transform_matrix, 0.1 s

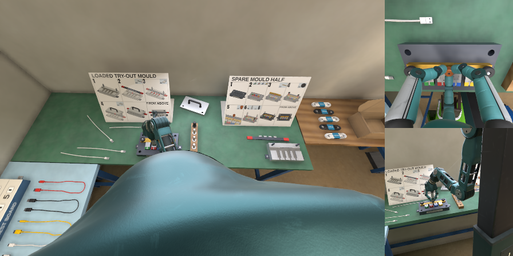R 460 96 62, 1 1 -100, -71 -70 -2, 11, tips 0 -13 151, 12 7 151, -12 7 151. Base. Camera 92 -15 821, 45 -11 -89, -24 -97 0
matrix: 0.703 -0.711 0.013 0.460 -0.711 -0.703 0.008 0.096 0.004 -0.015 -1.000 0.062; gripper: 0.011; thumb: 0.000 -0.013 0.151; index: 0.012 0.007 0.151; middle: -0.012 0.007 0.151
base: 0.000 0.000 0.000

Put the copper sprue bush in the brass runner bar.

matrix: 0.703 -0.711 0.013 0.460 -0.711 -0.703 0.008 0.096 0.004 -0.015 -1.000 0.057; gripper: 0.017; thumb: 0.000 0.010 0.137; index: -0.017 -0.011 0.128; middle: 0.017 -0.011 0.128
